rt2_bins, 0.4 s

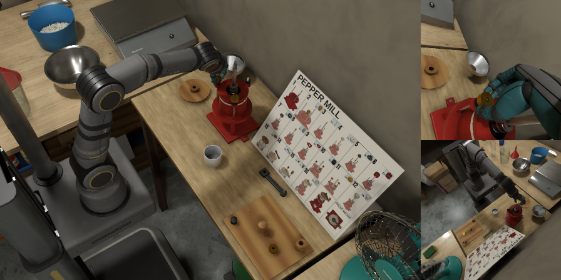R 525 104 199, 0 0 -100, 86 51 0, 21, tips 13 22 104, 18 56 105, 4 54 105. Base. Camera -2 -683 1183, 31 49 -81, 84 -54 0

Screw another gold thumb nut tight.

0 128 128 128 128 128 128 246 129 141 125 128 119 126 128 126 127 128 128 128
